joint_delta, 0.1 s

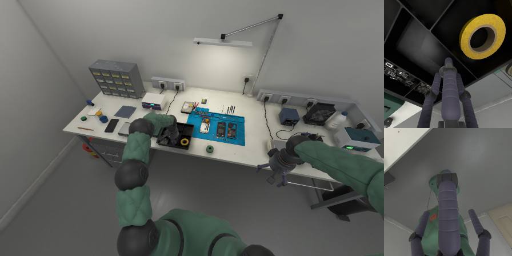R joints 9 -5 17 118 -26 50 8, 378 -290 296, 0 0 -100, 0 -100 0, 102. L joints 13 57 16 62 -28 45 -9, 638 279 21, 0 0 -100, -29 -96 0, 36. Torso joints 290. Camera 51 16 956, 62 13 -77, 20 -98 0

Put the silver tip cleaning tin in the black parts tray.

L499501502500495496506515
